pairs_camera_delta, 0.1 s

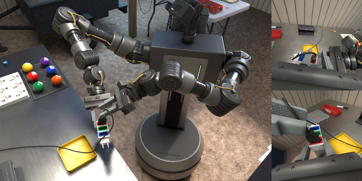R -136 137 879, 20 95 -24, -97 16 -17, 41. L -123 75 817, -85 49 20, -24 -68 69, 31. Camera 1696, 0 -72 -69

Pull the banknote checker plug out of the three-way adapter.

R: position x=+0 y=+0 z=+0 rotation rx=-0.1 ry=+0.1 rz=+0.0 grip=-10 | L: position x=+0 y=+3 z=+3 rotation rx=-0.3 ry=-0.5 rz=+0.5 grip=+1
